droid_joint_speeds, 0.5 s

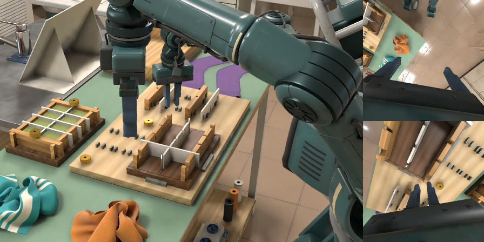R joints 91 88 -91 104 -90 90 -93, 374 -478 128, 0 0 -100, 95 31 0, 18. L joints 146 13 -127 64 -35 101 -143, 469 117 447, 0 0 -100, 0 100 0, 110. Torso joints 359. Base. Camera 438 844 867, -6 -85 -52, -100 5 3

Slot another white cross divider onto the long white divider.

[-0.06, 0.03, 0.06, -0.50, 0.00, -0.01, 0.20, 0.84, 0.00, 0.00, 0.00, 0.00, 0.00, 0.00, 0.00, 0.00, 0.000, 0.000, 0.000, 0.000]
